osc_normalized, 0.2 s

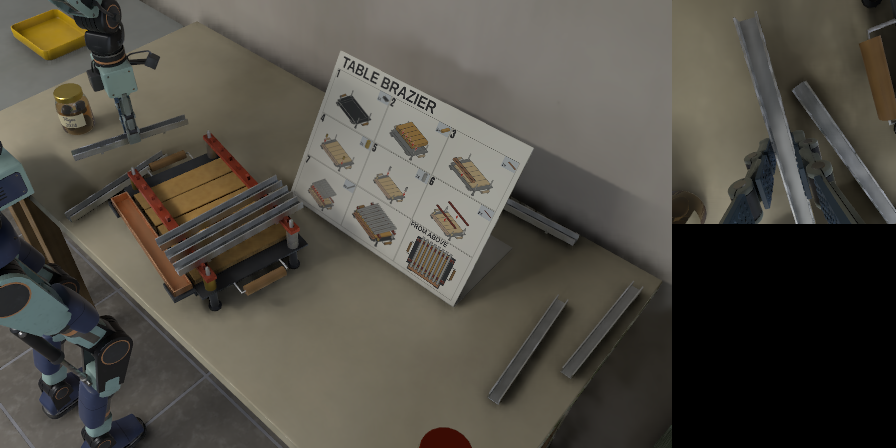R 346 -75 79, 0 0 -100, -28 -96 0, 21. Base. Camera -168 -1172 963, 51 47 -72, 68 -73 1

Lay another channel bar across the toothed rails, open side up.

[-0.008, -0.121, 0.248, -0.005, -0.022, 0.028, 0.86, 0.000, 0.000, 0.000]
